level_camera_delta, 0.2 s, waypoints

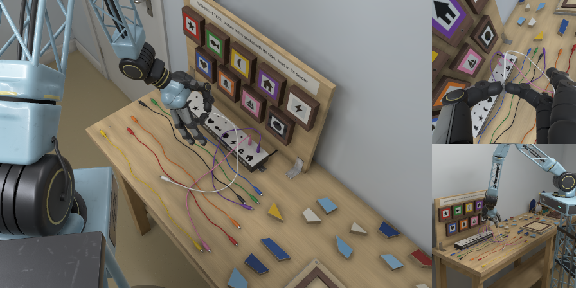R -25 936 822, 67 74 -4, -38 30 -88, 4, tips 0 -15 158, 30 94 176, 0 12 162, -30 94 176. Base. Camera 1156, 0 80 60, 100 0 0

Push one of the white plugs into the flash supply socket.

R513526522482491482496t500519487i500499501m500469475r500500500 B500500500
